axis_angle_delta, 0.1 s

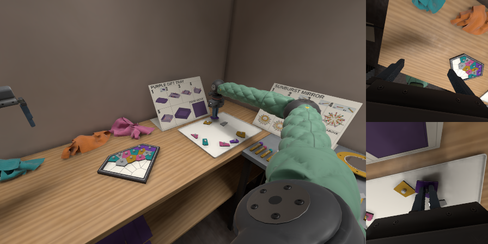R 624 -955 45, 0 0 -100, -19 -98 0, 11. L 788 -10 295, 0 0 -100, 0 -100 0, 110. Base. Camera 123 -74 551, 59 -64 -49, -74 -68 0

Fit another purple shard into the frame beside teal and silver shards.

right position: 0.7 4.4 1.2; rotation: 0.01 0.01 1.00 5.0; gripper: 0.0
left position: 0.0 0.0 0.0
base: 0.0 0.0 0.0
